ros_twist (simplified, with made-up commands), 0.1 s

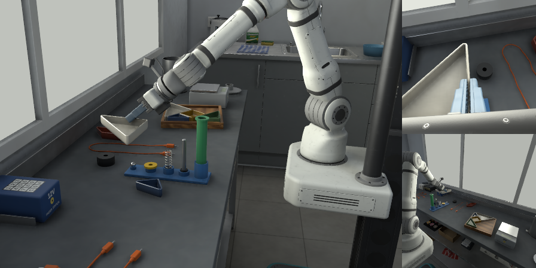R 612 298 177, 76 2 -66, 1 -100 -2, 3. Base. Camera 151 1356 546, 22 -91 -34, -97 -24 2

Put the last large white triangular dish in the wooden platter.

twist: {linear: {x: -0.009, y: -0.158, z: -0.003}, angular: {x: 0.04, y: 0.04, z: -0.74}}
gripper: {position: 0.000}
cmd_vel: {linear: {x: 0.000, y: 0.000}, angular: {z: 0.00}}
